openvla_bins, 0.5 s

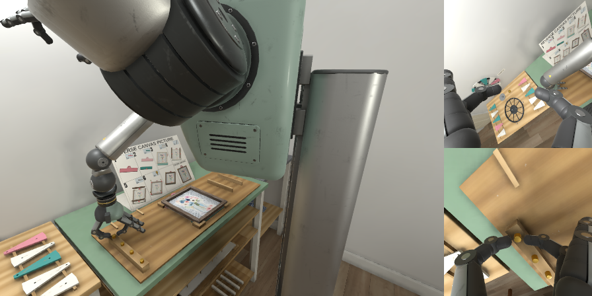R -405 330 792, -1 94 33, 92 -12 37, 18, tips 0 -19 129, 23 100 132, 0 17 130, -23 102 130. L -380 -236 511, -55 44 71, 82 44 37, 53, tips 0 36 132, 23 -103 129, 0 -34 134, -23 -102 129. Base. Camera 611, 2 -95 -32

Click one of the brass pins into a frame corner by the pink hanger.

128 133 129 128 128 128 22 128 131 128 128 128 128 128 124 128 128 128 128 128 128 128 128 128 128 108 128 128 128 128 128 128 128 128 128 128 128 128 128 128 128
